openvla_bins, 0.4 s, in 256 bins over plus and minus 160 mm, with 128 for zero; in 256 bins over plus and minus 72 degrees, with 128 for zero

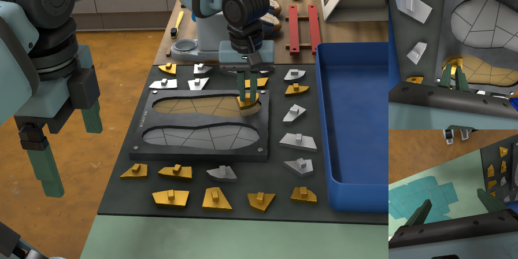R -146 29 646, 8 80 60, 23 -60 77, 110. L 116 -76 1154, 8 79 60, -99 -1 15, 11. Base. Camera 695, -9 -80 -60

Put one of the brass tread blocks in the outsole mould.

128 128 128 128 128 128 255 129 130 130 127 129 128 0 128 128 128
